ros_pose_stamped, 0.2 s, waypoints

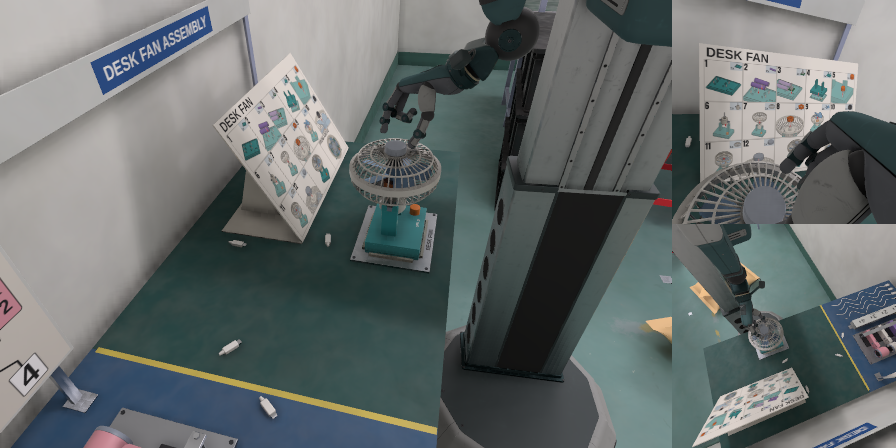R 14 -373 243, 32 -33 -89, -68 -73 2, 38, tips 15 11 124, 15 83 125, 6 44 75. Base. Camera 728 -350 608, -76 -16 -63, -17 98 -4
pose: {position: {x: 0.0144, y: -0.3733, z: 0.2429}, orientation: {x: 0.905, y: -0.352, z: 0.217, w: 0.097}}
gripper: {position: 0.0376}
thumb: {thumb_x: 0.0147, thumb_y: 0.0106, thumb_z: 0.1239}
index: {index_x: 0.0153, index_y: 0.0826, index_z: 0.1253}
middle: {middle_x: 0.0063, middle_y: 0.0437, middle_z: 0.0745}
base: {forward: 0.0000, left: 0.0000, turn_left: 0.000}

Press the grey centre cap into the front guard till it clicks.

pose: {position: {x: 0.0183, y: -0.3751, z: 0.2459}, orientation: {x: 0.941, y: -0.293, z: 0.162, w: 0.055}}
gripper: {position: 0.0375}
thumb: {thumb_x: 0.0148, thumb_y: 0.0106, thumb_z: 0.1239}
index: {index_x: 0.0150, index_y: 0.0827, index_z: 0.1251}
middle: {middle_x: 0.0063, middle_y: 0.0436, middle_z: 0.0745}
